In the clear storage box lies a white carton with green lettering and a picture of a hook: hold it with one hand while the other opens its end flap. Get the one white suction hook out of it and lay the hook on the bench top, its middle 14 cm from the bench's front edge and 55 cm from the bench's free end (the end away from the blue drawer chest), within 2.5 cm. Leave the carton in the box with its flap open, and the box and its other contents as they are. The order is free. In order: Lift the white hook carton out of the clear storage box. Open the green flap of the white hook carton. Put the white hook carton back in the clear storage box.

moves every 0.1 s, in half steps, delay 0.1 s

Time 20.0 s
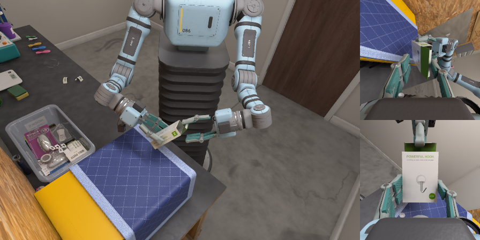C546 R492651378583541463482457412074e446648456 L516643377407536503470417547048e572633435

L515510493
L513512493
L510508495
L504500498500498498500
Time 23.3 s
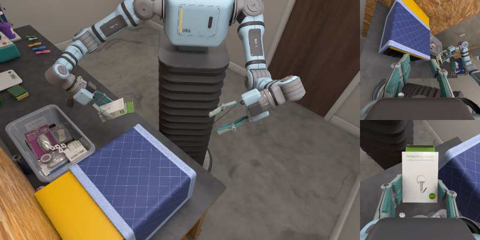C546 R431673426560580506522492403074e407624481 L538630377417555492448428546048e584630433

R437580532509508529500
R438584528507508532500
R442588521503510532500
R447590515499510532500
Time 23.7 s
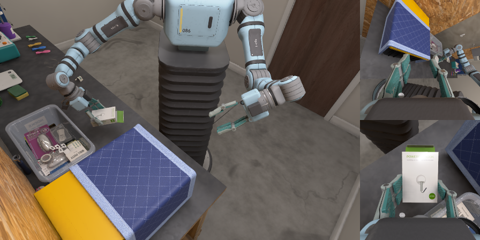C546 R419689431546588508517500401074e408626483 L538630377417555491448428546048e584630433

R453588510497508532500
R466572505497506530500
R480554500496504526500
R492538499498502520500
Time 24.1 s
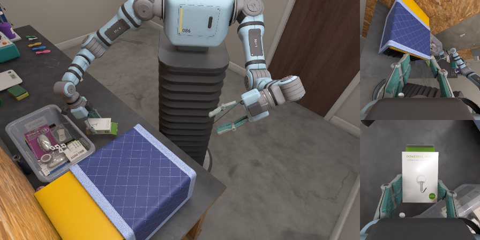C546 R411706433528596504512501401074e412633485 L538630377417555491448428546048e583630433

R502524500497502516500
R504512500
hold
hold
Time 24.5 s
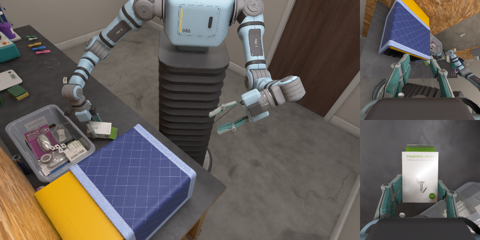C546 R411710432519598503511501401074e415636486 L538630377417555492448428546048e583630433

hold
R520480504499500532500
R541460506496498563500
R553450505491498573500
R554460503491500573500
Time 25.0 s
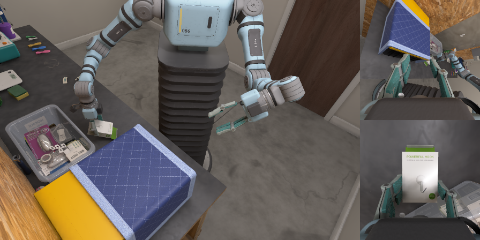C546 R416705433489599499512501401074e420642494 L538630376417555492448428546048e583630432

R558468501491504575500
R560472503493506575500
R547478508497504556500
R527486508501502530500
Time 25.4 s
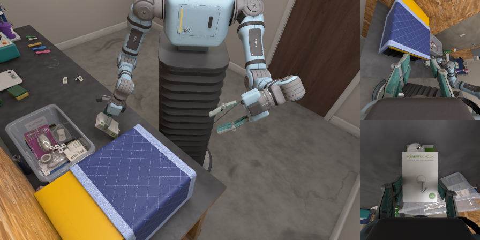C546 R428698434443582493511499401074e459660497 L538630377417555492448428546048e583630432

hold
hold
R496502500500500500500
hold
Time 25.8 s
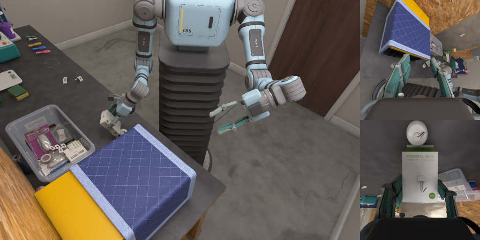C546 R430697435437577494510500401074e463661498 L538630377417555492448428546048e583630433

hold
R496498498
R482500498500500498500
R470498499499500494500
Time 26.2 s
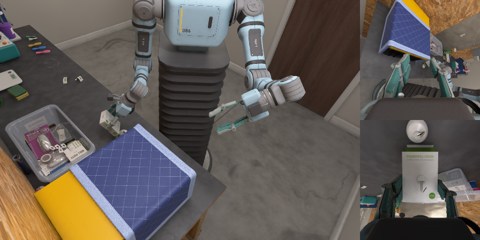C546 R429697434436577494510501401074e463661497 L538630377417555492448428546048e583630433

R468494499501500492500
R468488497499502488500
R471478495497504486500
R481468494489506489500
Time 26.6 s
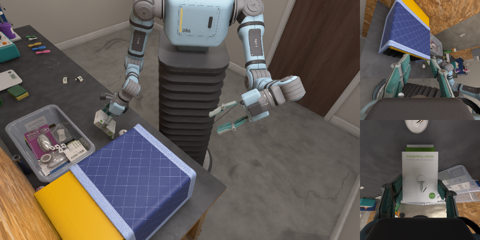C546 R422696434441580494510499400074e450659496 L538630377417555491448428546048e584630433

R491462493479512494500
R499464492474518496500
R501464490470520497500
R501464490469520495500
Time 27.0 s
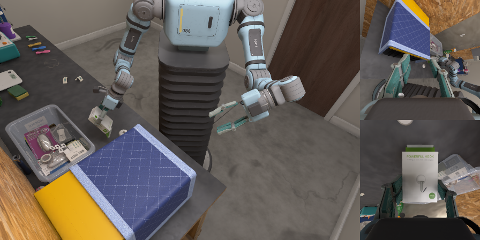C546 R420688432445583486499483402074e438654497 L538630377417555492448428546048e584630433

R503464488471522493500
R503466486471522493500
R503470484471520491500
R503472484473520490500
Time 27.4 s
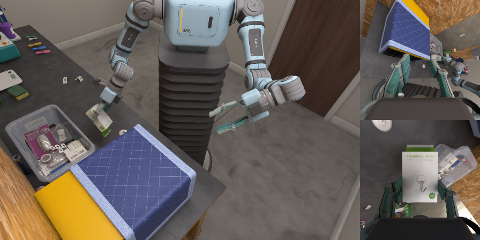C546 R421681430447582477484464408074e434652497 L538630377417555492448428546048e584630433

R500472482475522488500
R498474480475524488500
R498478478475524486500
R496480476477524486500
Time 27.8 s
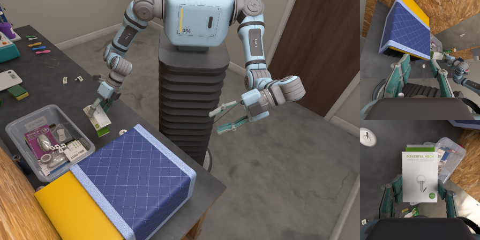C546 R421675426449581470466449421074e429649495 L538630377417555492448428546048e583630433

R492484475479524486500
R490486473481526486500
R488488473481526486500
R486490473481526486500
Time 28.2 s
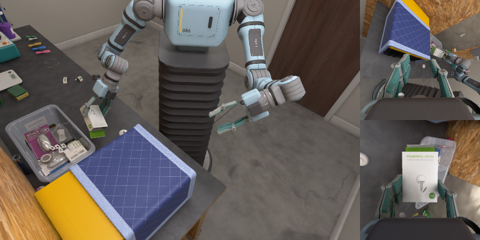C546 R419671420452581467446442439074e425646491 L538630377417555491448428546048e583630433

R484492473482528484500
R482494474484528483500
R481496472484528483500
R479496472485530485500
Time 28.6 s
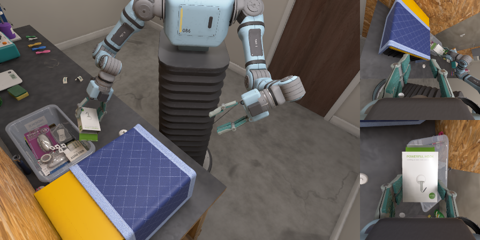C546 R416670414454582466428444459074e421642486 L538630377417555491448428546048e584630433

R477498472487530485500
R478500474486530483500
R480502476486530483500
R480504478486528483500
